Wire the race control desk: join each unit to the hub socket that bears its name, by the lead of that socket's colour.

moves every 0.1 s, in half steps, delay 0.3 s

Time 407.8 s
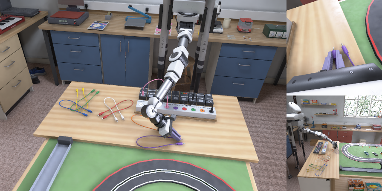C536 R554723456570570489485500401012e556649535

R493438496502514501500
R487428494501516503500
R484426495501518503500
R483418494501520503500
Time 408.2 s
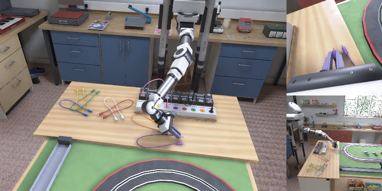C536 R554715456569571484477500403012e564639532

R480404495502522501500
R476384492503526502500
R473370490502532504500
R470362488502532504500
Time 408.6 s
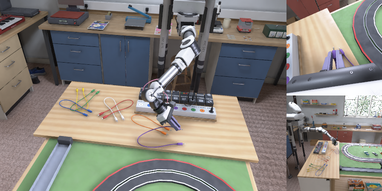C536 R550699455565572475464500407012e570624531

R467362489502532504500
R461362490504530505500
R462362488504530505500e517446518
R462362488504530505500e515462514
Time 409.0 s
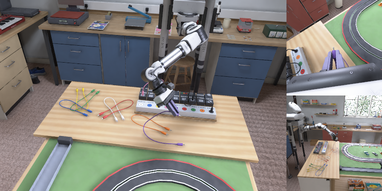C536 R544672453556574462444501417012e576606534

R467362489505530503500e511472512
R469360493505530503500e505474510
R473362495504530505500e500470512
R484366495506530506500e500468514
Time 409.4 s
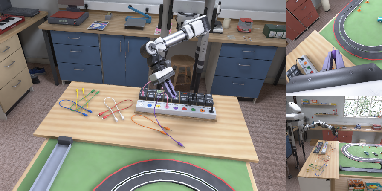C536 R537644451545577454428501431012e579597538

R501372494508532505500e503472514
R525394490510534504500e520478513
R543418487507534504500e535486508
R555432487505532503500e545492507
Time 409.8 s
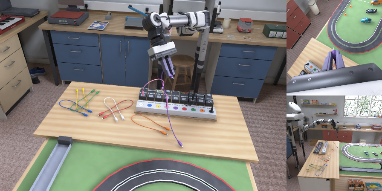C536 R533616450531580449414501448012e579591540

R561436493505532503500e546490510
R572438498506534501500
R588444498508538503500
R610466493508538503500
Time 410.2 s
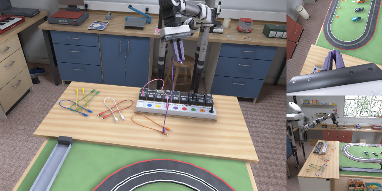C536 R543601448518583447405501469012e587588542

R627490489506536501500
R631506490504534500500
R625506495503532499500
R612506499503530499500
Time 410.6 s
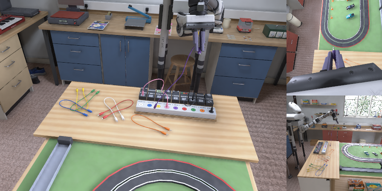C536 R564593447503586448400500494012e601588546

R597504499503526499500
R583506500502522501500
R571504499500518500500
R564502500500516500500
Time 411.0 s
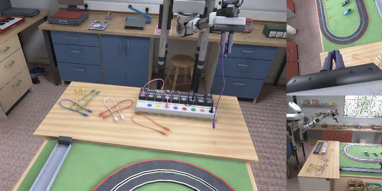C536 R587594446492587450401500515012e614591549

R557502500501514498500
R542502500501510498500
R528502501500506500500
R512500500500504500500
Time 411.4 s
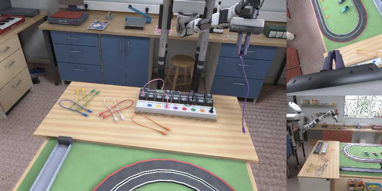C536 R600595446487587452404500527012e617592551

hold
R498500499
hold
hold
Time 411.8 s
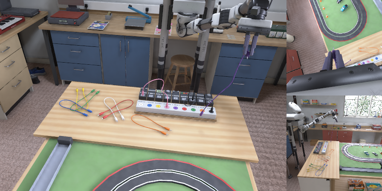C536 R604595446485587452405500530012e617592551

hold
hold
hold
hold
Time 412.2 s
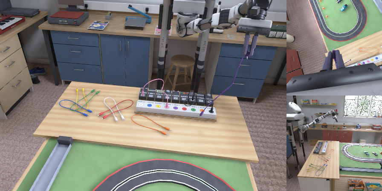C536 R604595446485587452405500530012e617592551

hold
hold
hold
hold
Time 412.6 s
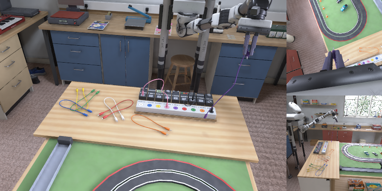C536 R604595446485587452405500530012e617592551

hold
hold
hold
hold
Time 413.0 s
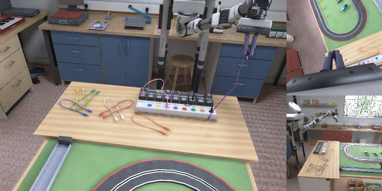C536 R604595446485587452405500530012e617592551

hold
hold
hold
hold
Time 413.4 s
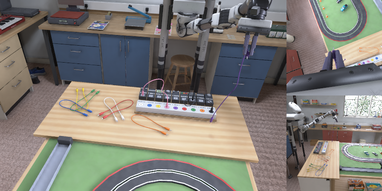C536 R604595446485587452405500530012e617592551

hold
hold
hold
hold
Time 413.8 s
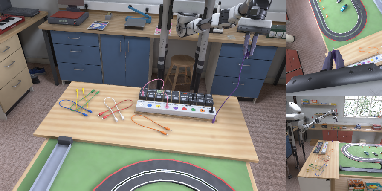C536 R604595446485587452405500530012e617592551

hold
hold
hold
hold
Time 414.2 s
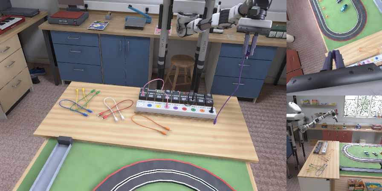C536 R604595446485587452405500530012e617592551

hold
R499524502
R497552505502502501500
R490590513502504501500
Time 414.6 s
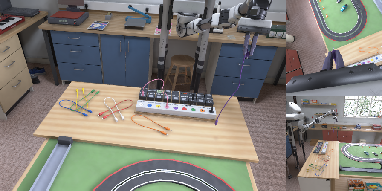C536 R604595446485587452405500530012e617592551

R480610525506506499500e571574518
R457608551514506497500e559564518
R435588575522506495500
R421570592529506492500
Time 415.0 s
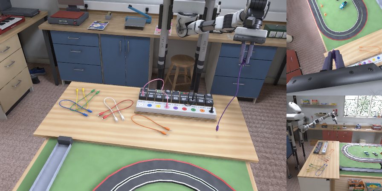C536 R602611448485587454405500532012e629602553

R417562599532506490500
R417560599537506485500
R415564598541506483500
R418570595547506482500e463482477
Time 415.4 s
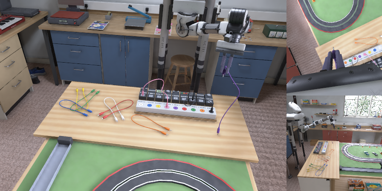C536 R588626465488595470407500536012e635608556

R422576591547506482500e458478476
R430584586547506482500e451476472
R434592579545506481500e448494466
R442600570545506481500e440500460
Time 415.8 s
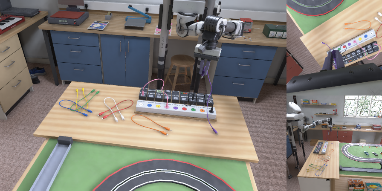C536 R572641484500600499408500539012e629606552

R447608563545506481500e435518457
R455612557546504479500e426522456
R460616548544504478500e414528453
R473620535545504476500e402536453
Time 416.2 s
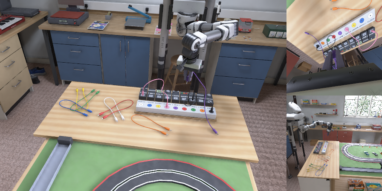C536 R560661499514595529410500543012e618606545

R484622523544504478500e395552456
R495616508534502483500e411560466
R499606502520502491500e441568477
R502580501508502495500e470554488
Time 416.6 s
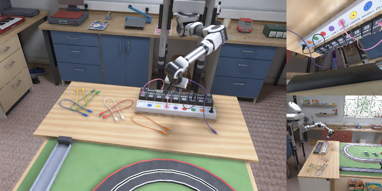C536 R554685507529577557411499546012e599614535

R502556501
R501526498
hold
hold
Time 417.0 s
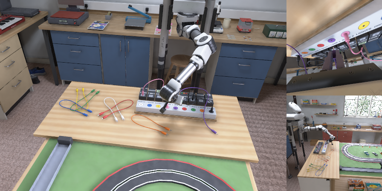C536 R554702507533570564411500546012e590625532

hold
hold
hold
hold
